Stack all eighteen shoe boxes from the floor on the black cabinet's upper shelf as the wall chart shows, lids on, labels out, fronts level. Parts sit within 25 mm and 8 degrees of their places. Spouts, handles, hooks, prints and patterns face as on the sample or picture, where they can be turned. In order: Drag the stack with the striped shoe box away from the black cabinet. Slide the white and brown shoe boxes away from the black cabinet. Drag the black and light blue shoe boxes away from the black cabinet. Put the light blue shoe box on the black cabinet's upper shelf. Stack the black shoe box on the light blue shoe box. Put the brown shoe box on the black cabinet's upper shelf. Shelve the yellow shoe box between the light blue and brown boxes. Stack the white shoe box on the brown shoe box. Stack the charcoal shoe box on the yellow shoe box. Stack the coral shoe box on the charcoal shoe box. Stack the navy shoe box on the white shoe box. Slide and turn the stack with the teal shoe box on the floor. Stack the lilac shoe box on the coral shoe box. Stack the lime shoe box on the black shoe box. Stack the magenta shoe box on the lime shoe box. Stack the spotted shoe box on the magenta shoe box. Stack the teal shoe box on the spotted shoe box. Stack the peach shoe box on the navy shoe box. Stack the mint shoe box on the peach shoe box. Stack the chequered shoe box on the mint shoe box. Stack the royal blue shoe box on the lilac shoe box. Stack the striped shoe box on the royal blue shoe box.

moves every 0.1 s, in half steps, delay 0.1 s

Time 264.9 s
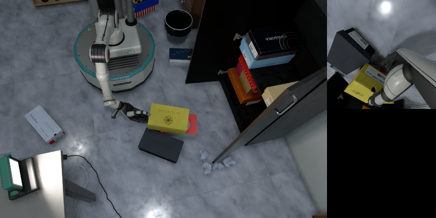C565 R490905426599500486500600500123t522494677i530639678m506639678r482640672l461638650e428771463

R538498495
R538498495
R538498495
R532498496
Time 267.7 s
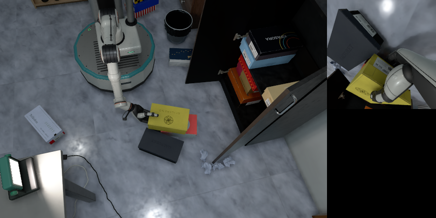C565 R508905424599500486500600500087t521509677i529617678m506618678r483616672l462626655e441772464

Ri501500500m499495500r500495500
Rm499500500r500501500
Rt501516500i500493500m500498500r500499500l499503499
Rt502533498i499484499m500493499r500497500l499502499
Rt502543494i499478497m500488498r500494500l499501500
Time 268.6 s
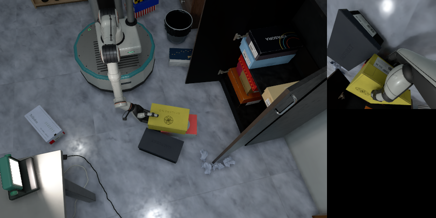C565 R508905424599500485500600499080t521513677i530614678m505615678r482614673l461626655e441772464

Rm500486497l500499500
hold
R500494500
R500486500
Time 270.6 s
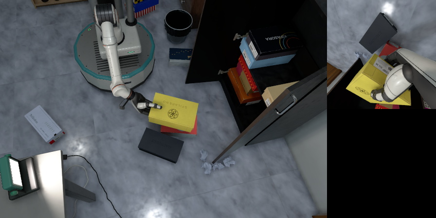C565 R512841410597502477498600501080t522513677i530615678m505615678r482614673l461624656e439725490

R511394471499506496500
R509394472
R509392472497504494500
R509394472497504494500
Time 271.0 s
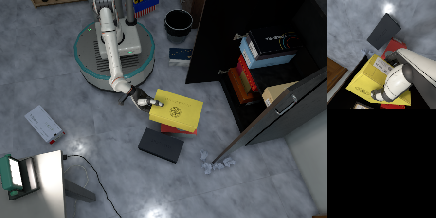C565 R514819404596503474498600501080t522513677i530615678m505615678r483614672l461623656e438716500

R509402474499504496500
R506412478499504496500
R505432485
R504448489497502494500
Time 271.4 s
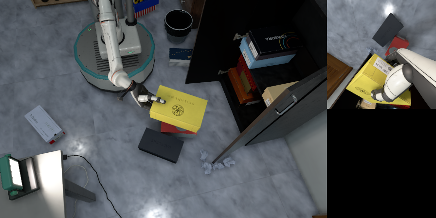C565 R515799399595502470498600501080t522513677i530614678m505615678r483614672l461623656e437712508

R501474494
R500488498
R498496500
hold
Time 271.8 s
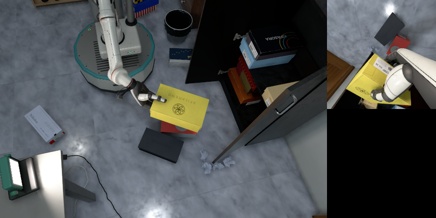C565 R516795397595502470498600500080t522513677i530614678m505615678r483614672l461623656e437711510

hold
R500496500499500494500
B501499503
R498496502 B506498513
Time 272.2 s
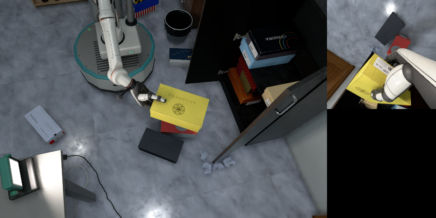C565 R516795397595500470500600500080t522513677i530614678m505615678r483614672l461623656e436711510

B513496527
B519494541
B524493552
B528492561
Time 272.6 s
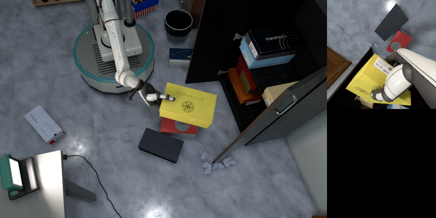C565 R531795401598500479500600500080t522513677i530614678m505615678r483614672l461623656e440711506

R500496500t499542493l500499500 B531491568
B533491572
B533491572
B533491572
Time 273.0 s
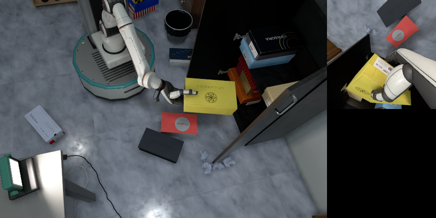C565 R563795412600500500500600500080t521513677i530614678m505615678r483614672l461622656e452711496

B530491566
B526492558
B522493549
B516495536
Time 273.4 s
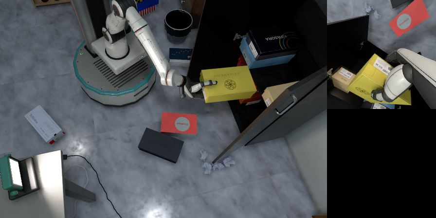C565 R590795428598500519500600500080t521513677i530614678m505615678r483614672l461622656e465711490

B510497521
B504499509
hold
hold
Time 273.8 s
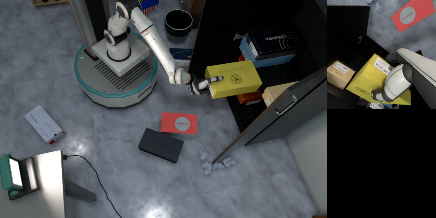C565 R597795434597500524500600500080t521513677i530614678m505615678r483614672l461622656e470711488

hold
hold
R504498501
R510502502
R518506503
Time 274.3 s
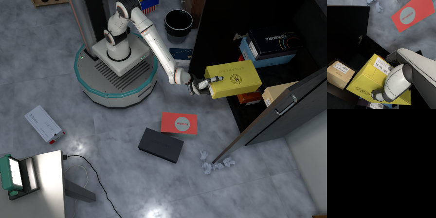C565 R597795434597500524500600500080t521513677i530614678m505615678r483614672l461622656e470711488

R523506502
R525506503
R525506503
R520506503501500496500
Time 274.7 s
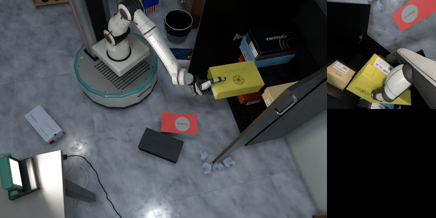C565 R602797434597500524500600500080t521513677i530614678m505615678r483614672l461622656e474713486

R515502501
R506498500
hold
hold
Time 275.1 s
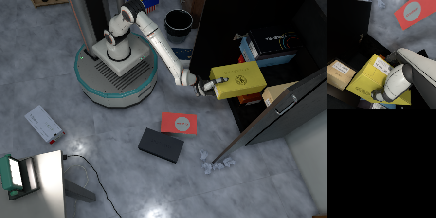C565 R605799435597500524500600500080t521513677i530614678m505615678r483614672l461622656e476714485

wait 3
R499496502
hold
R497496501
Rt501542493r500494500
hold
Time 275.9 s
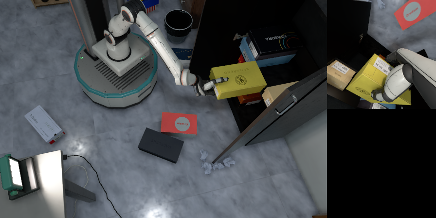C565 R605799435597500524500600500080t521513677i530614678m505615678r483614672l461622656e476714486

R502496501
R507496503
R509496504
R509496504
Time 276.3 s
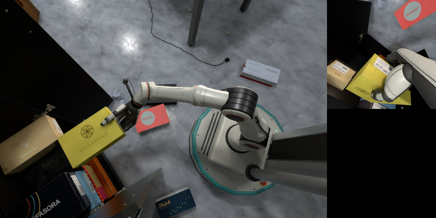C574 R418726291419500441500600500080t521513677i530614678m505615678r482615673l461622656e557642293

R491494495
R491494495
R493496493
R493496493
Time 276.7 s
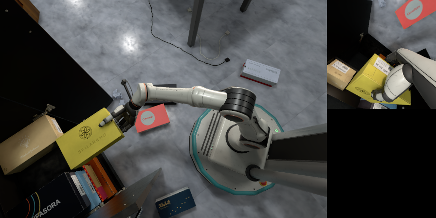C574 R416726290419500441500600500080t521513677i530614678m505615678r482615673l461622656e556642293

R493496493
R491494495
R493496493
R496496496
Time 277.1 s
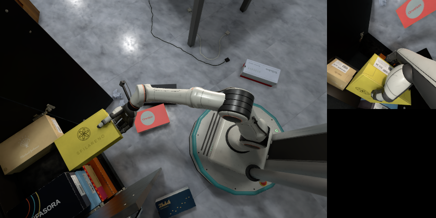C574 R414726288419500441500600500080t521513677i530614678m505615678r482615673l461622656e555643292

hold
hold
R500494500
R491496495
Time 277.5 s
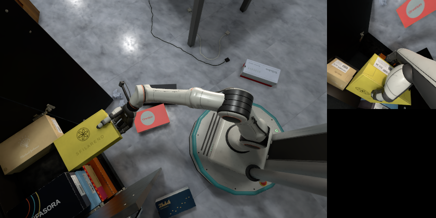C574 R414726288419500441500600500080t521513677i530614678m505615678r482615673l461622656e555643292

R481496485
R469500477
R459498470
R452500464
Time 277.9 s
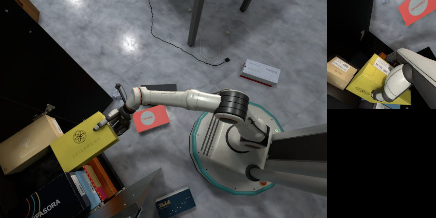C574 R408727284419500441500600500080t521513677i530614678m505615678r482615673l461622656e552645292

R448498462
R446498461
R445498460
R446498461
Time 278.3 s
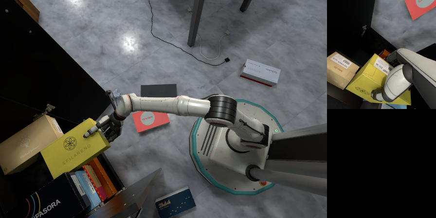C574 R396728276419500441500600500080t521513677i530614678m505615678r482615673l461622656e544650289

R449498464
R455498466
R458498466
R461500472
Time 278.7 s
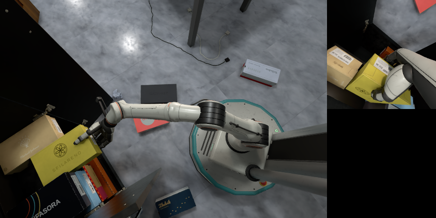C574 R385728268419500441500600500080t521513677i530614678m505615678r482615673l461622656e537657287

R464500475
R471500478
R477500484
R484500488
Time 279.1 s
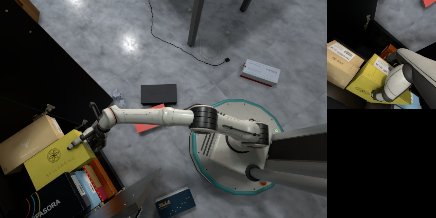C574 R378730262419500441500600500080t521513677i530614678m505615678r482615673l461622656e531664284

R490500490
hold
hold
hold
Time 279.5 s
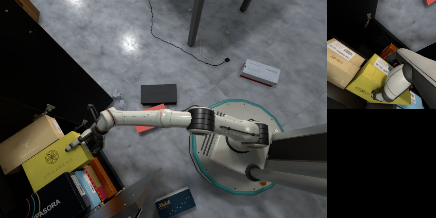C574 R376731260419500441500600500080t521513677i530614678m505615678r482615673l461622656e529666284

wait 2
R500500500t502542493m500486498r501493499
R500504500
R501508501
R501506501
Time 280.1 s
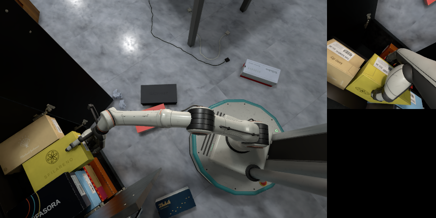C574 R376732261419500441500600500080t521513677i530615678m505615678r483615673l461622656e529667284

R501508501
R500506500
R500508500
R501510501
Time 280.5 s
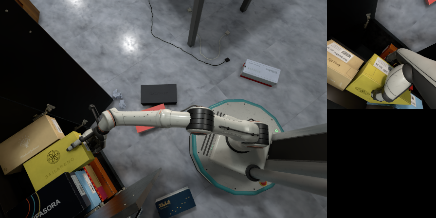C574 R376734261419499441499600500080t521513677i530614678m505615678r483614673l461622656e528667284

R501496501499500501500
R503494500
hold
hold
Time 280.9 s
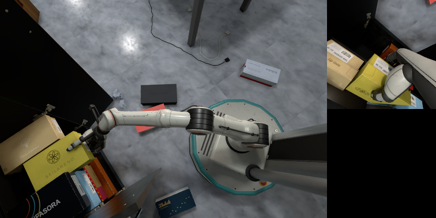C574 R376734261419499441499600499080t521512677i530613678m505614678r483613673l461622656e528667284

hold
hold
R500496500501500499500t501533496i499483498m500491498r500495500
Rt500511500i500494500m500497500r500498500
Rt500499500i500501500m500501500r500501500
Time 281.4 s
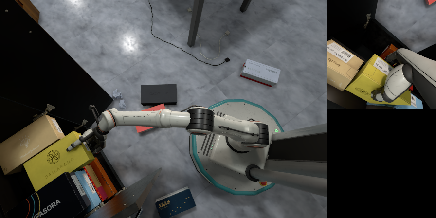C574 R376734261419500441499600500080t521512677i530614678m505614678r483614673l461622656e528667284

Rt500499500i500501500m500501500l500502500
Rt500499500i500501500m500501500r500502500l501499501
Rt500498500i500502500m500502500r500502500l501500501
Rt500495500i500507500m500507500r500507500l500505499
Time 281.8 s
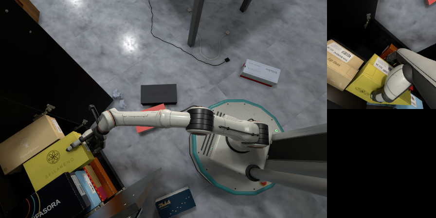C574 R376734261419500441499600500085t521509677i530616678m505616678r483616673l462623656e528667284

Rt500491500i500513500m500514500r500513500l500508497
Rt500488500i500516500m500516500r500517500l499516494
Rt500487500i500515500m500515500r500516500l500514495
Rt500494500l499510496
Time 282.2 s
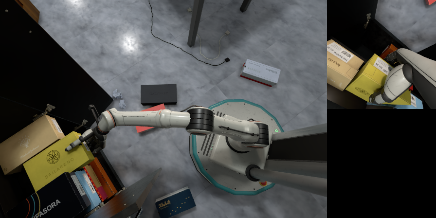C574 R376734261419500441499600500113t521498677i530632678m505632679r483632673l462634652e528667284

Rl499505498
Rl499502499
R507498504l499499500
R512498508l499500500
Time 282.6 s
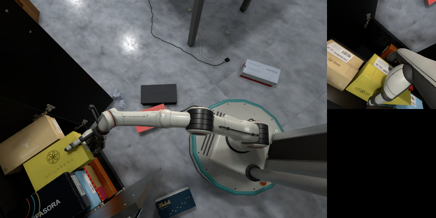C574 R376734261419500441499600500123t521494677i530639678m505638678r482639673l461639650e528668284

R519496515
R528498520
R536496525
R545496531
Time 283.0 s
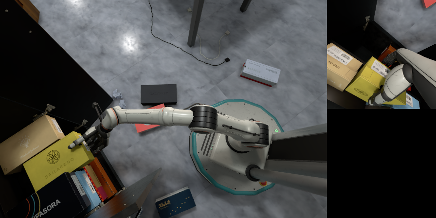C574 R381734264419499441499600500123t521494677i530639678m505638678r483639673l461637651e531664285

R550496538499504499500
R551494536500506497500
R545486531501506499500
R533474523501504499500
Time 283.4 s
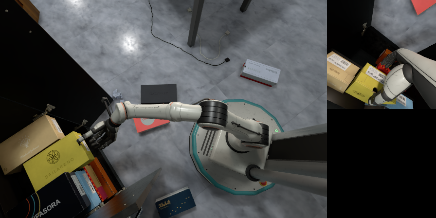C574 R391733272417500444500600500123t521494677i530639678m505639678r483639673l461637651e538656287

R519460512
R506448505500502500500
R496440499
R493440493
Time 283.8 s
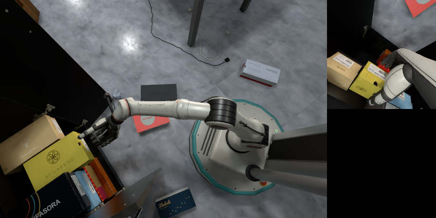C574 R394724274416501446501600501123t521494677i530639678m505639678r483639673l461637651e544650287

R490452490
R487464491
R485480489
R484490488
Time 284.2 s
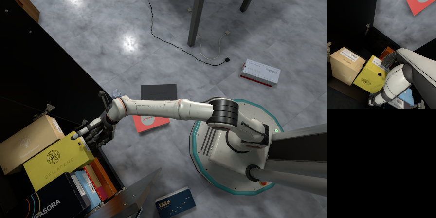C574 R392715272416501446501600501123t521494677i530639678m505639678r483639673l461637651e545649286

R480496484
R475498483
R471496478
R466496474
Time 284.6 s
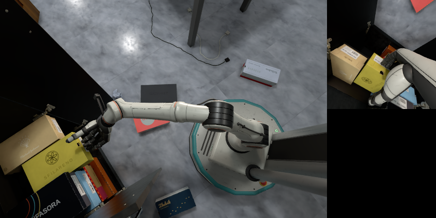C574 R386715269416501446501600501123t521494677i530639678m505639678r483639673l461637651e542652285

R464496472m501500500
R461498472m501500499
R464498472m501500499
R469498477
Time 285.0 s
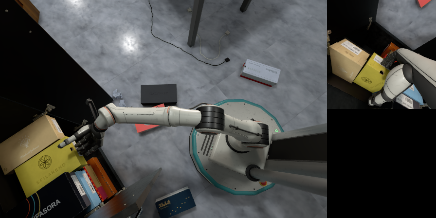C574 R378715263416501445501600501123t521494677i530639678m506639678r483639673l461637651e536658283

R477496484
R484496488
R490496490
R493496493m499500501
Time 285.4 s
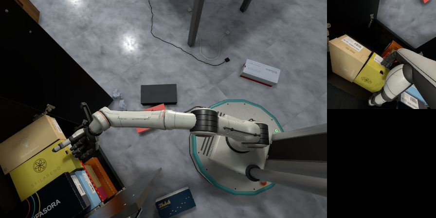C574 R373715259416501446501600501123t521494677i530639678m506639677r483639673l461637651e531663282

hold
Rm499499501
hold
Rm500499500
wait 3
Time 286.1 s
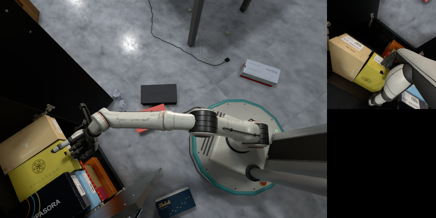C574 R372715258416501446501600501123t521494677i530639678m505638678r483639673l461638651e531664281

R502498504
hold
hold
hold
R512496508
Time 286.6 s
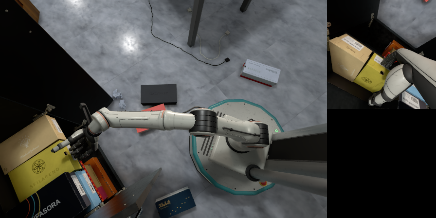C574 R372715259416501446501600501123t521494677i530639678m505638678r483639673l461638651e531664281

R525496517
R538496527
R542498531
R541496530
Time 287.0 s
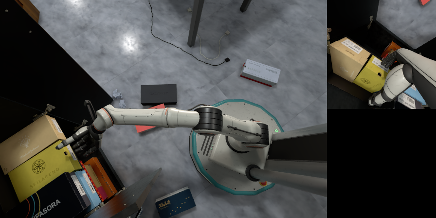C574 R378715263416501446500600500123t521494677i530639678m505638678r483639673l461638651e534659283

R533496523
R517498511
hold
hold
